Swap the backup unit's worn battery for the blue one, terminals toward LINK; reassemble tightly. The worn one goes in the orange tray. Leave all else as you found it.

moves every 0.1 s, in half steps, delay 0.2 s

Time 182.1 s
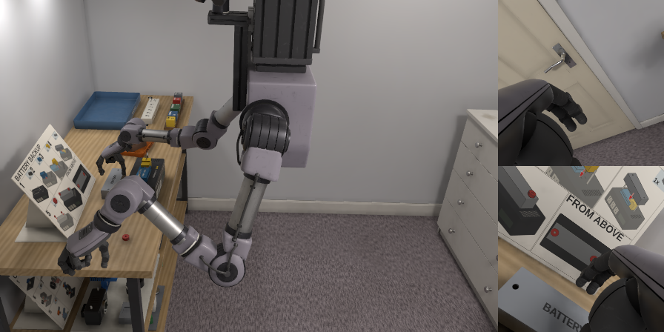C530 R368761667500600500400500500072t515503624i524590626m505590625r489540566l473538559e467699642 L411709469500600500596500529060t515491624i524416625m505416625r489460566l473463559e497712479

R500538500
R500522500
hold
R500500500
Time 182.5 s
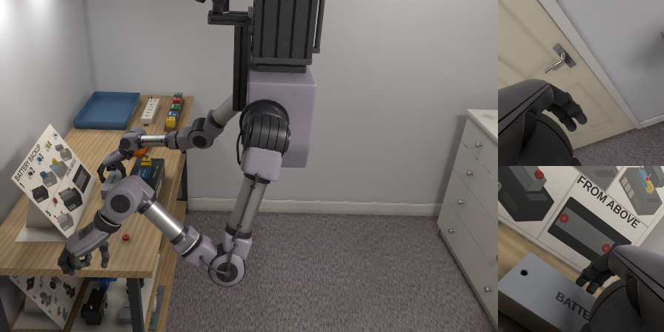C530 R368769667500600499400500500072t515503624i524590626m505590625r489540566l473538559e464697640 L411709469500600500596500529060t515491624i524416625m505416625r489460566l473463559e497712479

Rt500502500m500498500
Rt500505500i500497500m500495500
Rt500509500i499494500m500492500
Rt500511500i499491500m500490500
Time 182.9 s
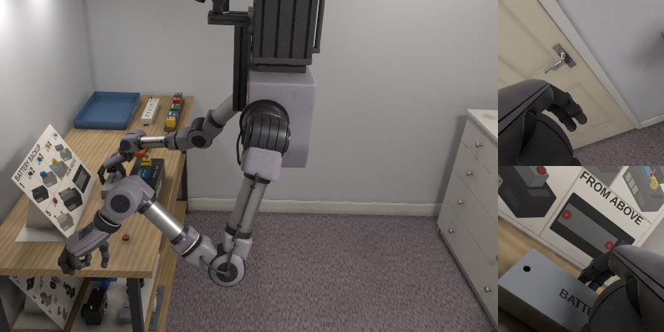C530 R368771666500600499400500500070t515504624i524590626m505589625r489540566l473538559e463697640 L411709469500600500596500529060t515491624i524416625m505416625r489460566l473463559e497712479

Rt500504500i499490500m500495500
Rt500498500i500497500m500500499
Rt500504499m500497499
Rt501518498i500496499m500492498r500500498l500500498
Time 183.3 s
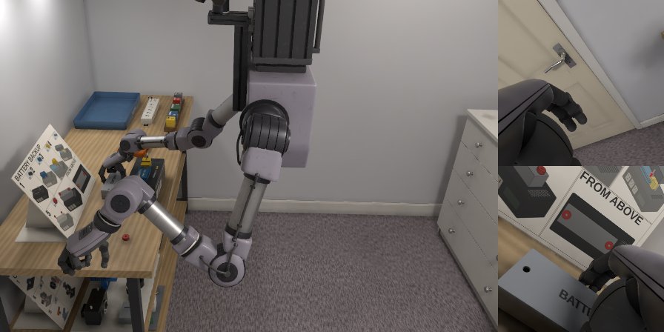C530 R368770666500600500400500500056t515511625i524581626m505582626r489540566l473538559e463697640 L411709469500600500596500529060t515491624i524416625m505416625r489460566l473463559e497712479

Rt502528495i499490498m500487497r500500497
Rt502529495i499487498m500486497l500500497
Rt502529494i499485498m500483496r500500497
Rr500500497l500500498
Rl500500498
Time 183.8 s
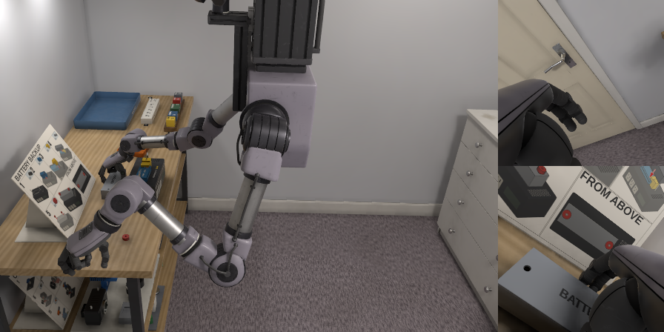C530 R368771666500600500400500500053t515514624i524581625m505581625r489540563l473538557e463697640 L411709469500600500596500529060t515491624i524416625m505416625r489460566l473463559e497712479

Rr500501497l500500498
hold
R500496500r500501497l500501498
R500480500
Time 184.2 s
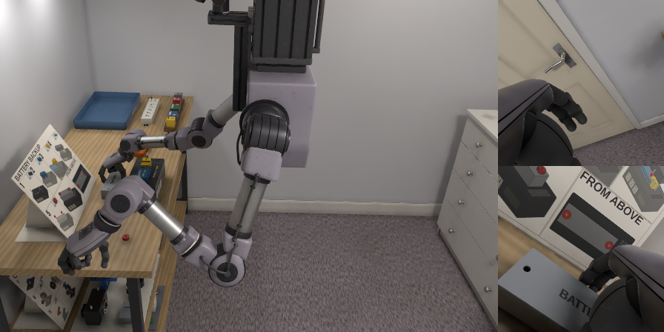C530 R368771666500600500400500500052t515513624i524581625m505581625r489541560l473538555e463697640 L411709469500600500596500529060t515491624i524416625m505416625r489460566l473463559e497712479

R498458501
R501428502m500484497r500501499l500501498
R506402499
R525390497
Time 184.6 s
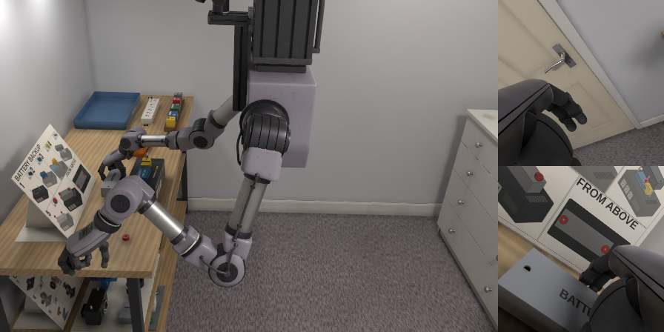C530 R368766666500600500400500500052t515513624i524581625m505581625r488542557l473539553e465698640 L411709469500600500596500529060t515491624i524416625m505416625r489460566l473463559e497712479

R548390493500500500500
R575402490t502527494i499487498m500485496l500501500
R591412487t502527495
R597420486t502526495i499488499
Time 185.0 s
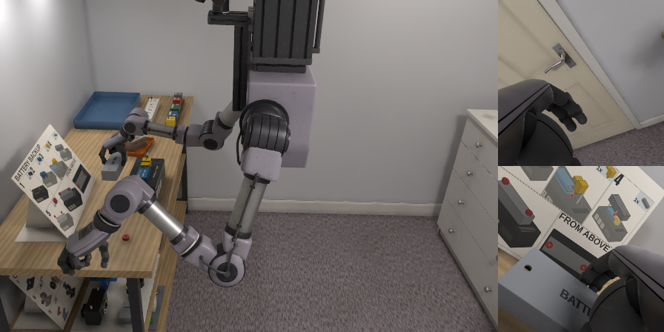C530 R373745666499600500400499500052t515513624i524581625m505581625r488542556l472540551e475702646 L411709469500600500596500529060t515491624i524416625m505416625r489460566l473463559e497711479

R594424485m500486497
R589446487t502525495
R575480490
R547520492
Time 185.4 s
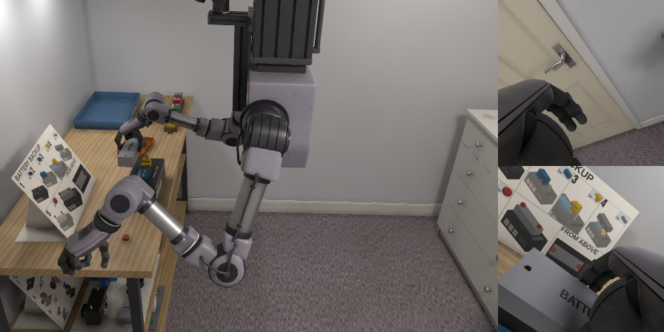C530 R392728663499600501400499500053t515513624i524581625m505580625r488542556l472540551e495703660 L411709469500600500596500529060t515491624i524416625m505416625r489460566l473463559e497711479

R518546496
R501540497
hold
hold
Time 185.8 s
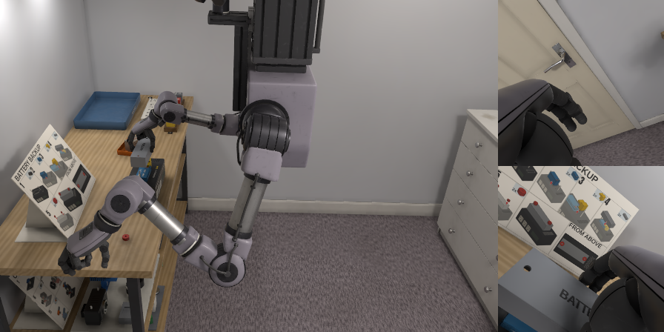C530 R402730661500600500400500500053t515513624i524581626m505580625r488542556l472540551e506701666 L411709469500600500596500529060t515491624i524416625m505416625r489460566l473463559e497712479

hold
R498520501500498500500
R498542501
R500554500
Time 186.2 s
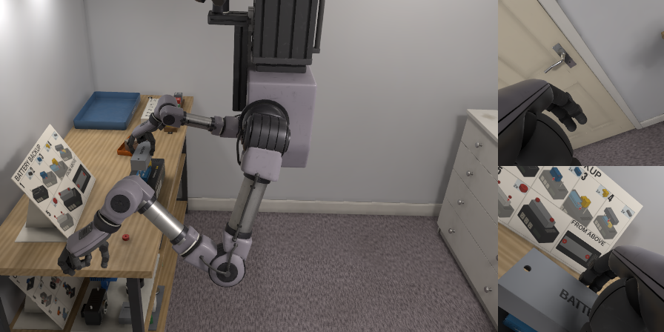C530 R402732661500600500400500500053t515513624i524581626m505580625r488542556l472540551e506702665 L411709469500600500596500529060t515491624i524416625m505416625r489460566l473463559e497712479

R499550498
R500532500
hold
hold
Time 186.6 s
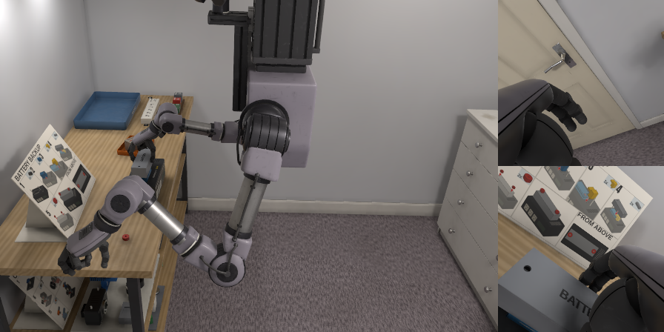C530 R402741662500600500400500499053t515513624i524581626m505580625r488542556l472540551e507705660 L411709469500600500596500529060t515491624i524416625m505416625r489460566l473463559e497712479

hold
R499508498
R499518498
R499526498
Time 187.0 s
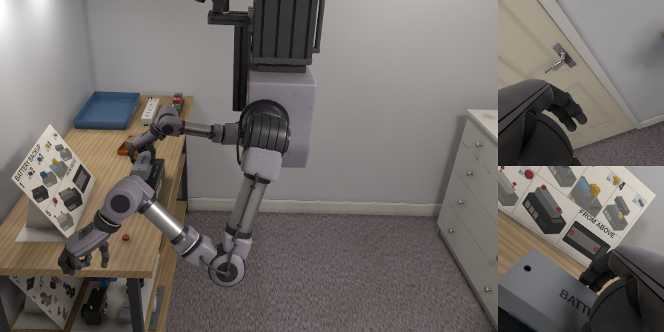C530 R402743662500600500400500499053t515513624i524581626m505580625r488542556l472540551e507705659 L411709469500600500596500529060t515491624i524416625m505416625r489460566l473463559e497712479

R500526500
R501516502
R500506500
hold
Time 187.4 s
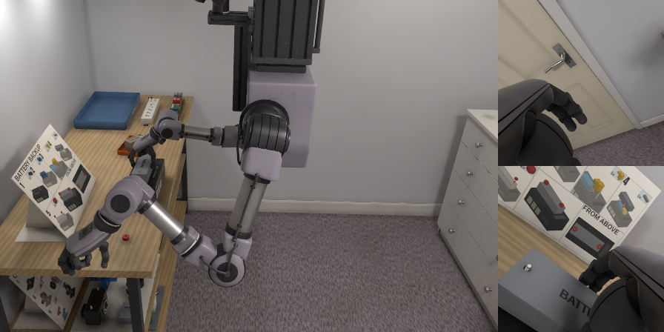C530 R402747661500600500400500499053t515513624i524581626m505580625r488542556l472540551e507707657 L411709469500600500596500529060t515491624i524416625m505416625r489460566l473463559e497712479

hold
R500502500t501519497i499491499m500489497
Rt500507500i500497500m500496500
Rt500499500i500501500m500501500
hold
Ri500501500m500501500
Rt500499500i500501500m500501500
Rt500498500i500503500m500503500
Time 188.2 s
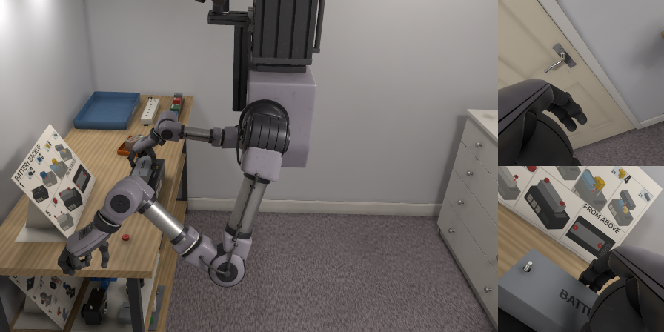C530 R402748661500600500400500499057t515511624i524582626m505582625r488542556l472540551e507707657 L411709469500600500596500529060t515491624i524416625m505416625r489460566l473463559e497712479

Rt500493500i501506500m500507500r500499503l500499502
Rt500492500i501508500m500508500r500499505l500499504
Rt500494500m500505500r500499505l500499504
Rt500498500i500502500r500499505l500499505
Rr500499505
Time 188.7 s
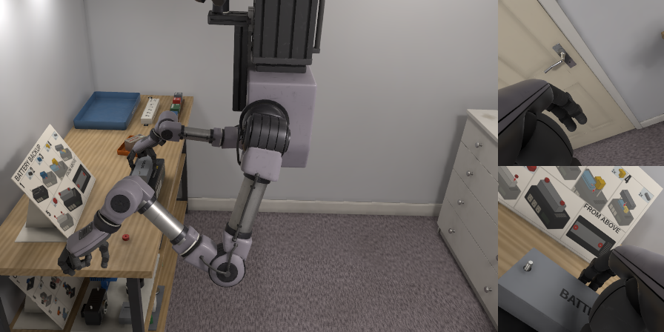C530 R402748661500600500400500499071t515504624i524590626m505590625r488541560l472539554e507707657 L411709469500600500596500529060t515491624i524416625m505416625r489460566l473463559e497712479

R500496500l500499503
R500482500l500499502
R500466500t500502500m500498500r500500501
R500456500500498500500t500505500i500496500m500495500
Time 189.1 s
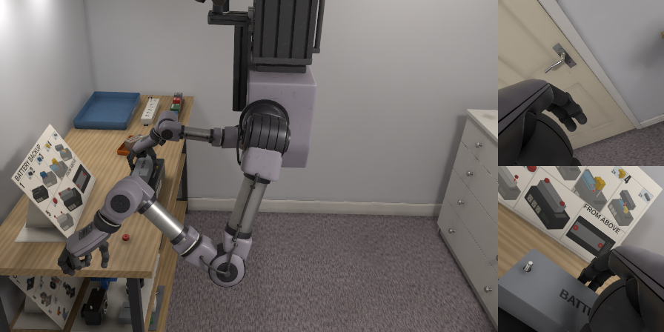C530 R402748661500600500400500499073t515503624i524590626m505590625r489540565l473538558e507707657 L411709469500600500596500529060t515491624i524416625m505416625r489460566l473463559e497712479

R501450497500492500500t500509500i499493500m500492500
R500440480500476500500t500510500i499490500m500490500
R498434457500460500500t500511500i499490500m500489500
R497462418500448500500t500509500i499490500m500495500
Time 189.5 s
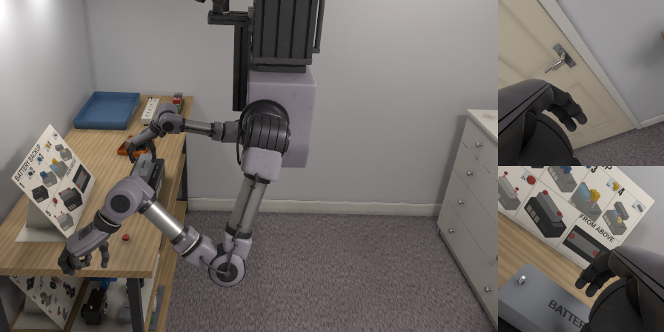C530 R402738661500600500400500495060t515509624i524585626m505584625r489540566l473538559e507704661 L411709469500600500596500529060t515491624i524416625m505416625r489460566l473463559e497712479

R496500383499442498500t500503500i500496500m500495500
R497522365497440499500t500502500i500497500
R495522361497440499500t501505499i500496499m500496499
R497522365500440500500t501500500i500499500m500499500
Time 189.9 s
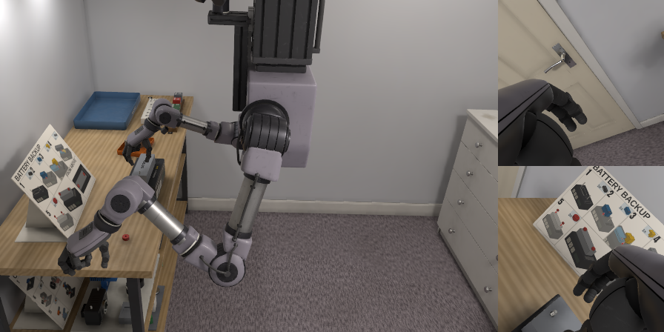C530 R402733642500600500409500459042t515518624i523575626m505575625r489540566l473538559e502706657 L411709469500600500596500529060t515491624i524416625m505416625r489460566l473463559e496712480

R495522366500440500500t500501500
R497522365500440500500t500499500i500501500
R497524369500442500500
R498534371499438498500
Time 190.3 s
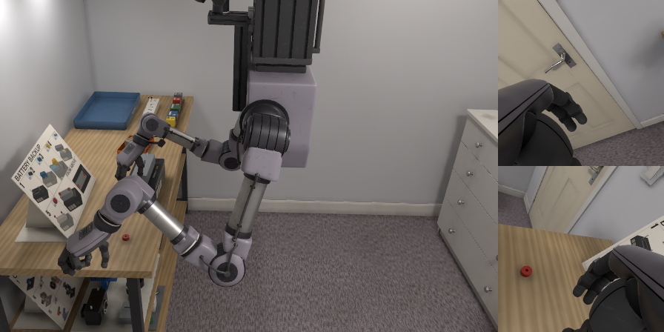C530 R401738614500600500435500424039t515520624i523574626m505573625r489540566l473538559e492714630 L411709469500600500596500529060t515491624i524416625m505416625r489460566l473463559e496712480

R496548383499438498500
R496568411500444500500
R499584441500452500500
R501582473500464500500
